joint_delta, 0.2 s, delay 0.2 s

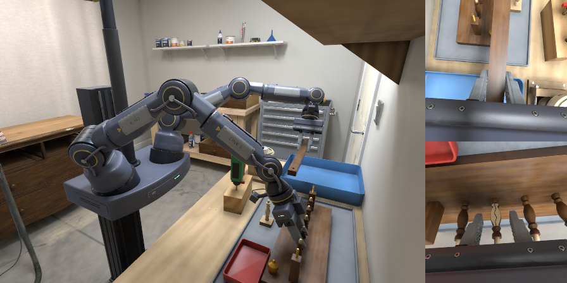R joints -28 69 -25 66 -12 25 29, 696 -40 73, 50 0 -87, 0 100 0, 42. L joints 17 59 0 30 9 94 73, 636 324 204, -1 -49 -87, -100 1 0, 25. Torso joints 581. Base. Camera 722 -597 542, -46 82 -33, 88 48 -1

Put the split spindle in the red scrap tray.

R499500499502500497501460 L501501501499501501500485 B500500500
